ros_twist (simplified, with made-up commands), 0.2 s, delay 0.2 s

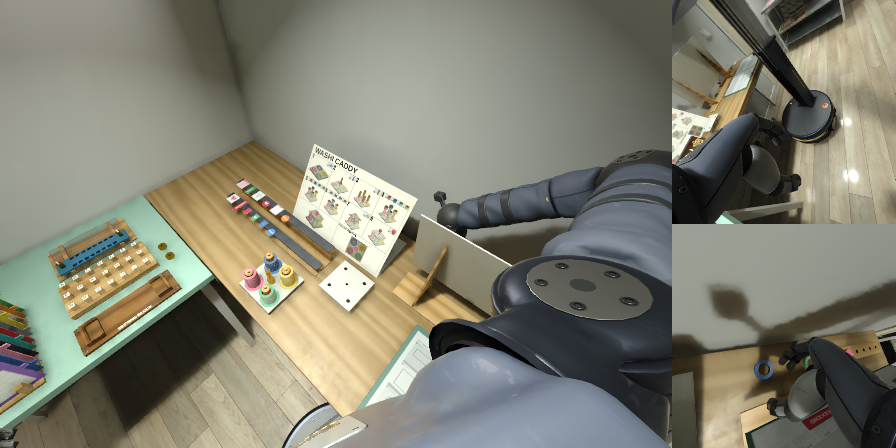R 320 -558 104, 16 22 -96, -44 -86 -27, 53, tips 15 13 124, 24 81 125, 6 81 125, -10 40 66, -22 39 60. L 414 489 154, 0 0 -100, 67 74 0, 53, tips 15 -13 125, 24 -81 126, 6 -81 125, -10 -40 66, -22 -39 60. Base. Head -32 50. Camera 115 -41 798, 54 -34 -77, -53 -85 0

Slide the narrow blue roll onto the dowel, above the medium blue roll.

right_twist: {linear: {x: 0.009, y: -0.037, z: -0.068}, angular: {x: -0.15, y: 0.14, z: -0.11}}
right_gripper: {position: 0.053}
right_thumb: {thumb_x: 0.000, thumb_y: 0.000, thumb_z: 0.000}
right_index: {index_x: 0.000, index_y: 0.000, index_z: 0.000}
right_middle: {middle_x: 0.000, middle_y: 0.000, middle_z: 0.000}
right_ring: {ring_x: 0.000, ring_y: 0.000, ring_z: 0.000}
right_little: {little_x: 0.000, little_y: 0.000, little_z: 0.000}
left_twist: {linear: {x: 0.000, y: 0.000, z: 0.000}, angular: {x: 0.00, y: 0.00, z: 0.00}}
left_gripper: {position: 0.053}
left_thumb: {thumb_x: 0.000, thumb_y: 0.000, thumb_z: 0.000}
left_index: {index_x: 0.000, index_y: 0.000, index_z: 0.000}
left_middle: {middle_x: 0.000, middle_y: 0.000, middle_z: 0.000}
left_ring: {ring_x: 0.000, ring_y: 0.000, ring_z: 0.000}
left_little: {little_x: 0.000, little_y: 0.000, little_z: 0.000}
cmd_vel: {linear: {x: 0.000, y: 0.000}, angular: {z: 0.00}}
head: {pan: 0.00, tilt: 0.00}
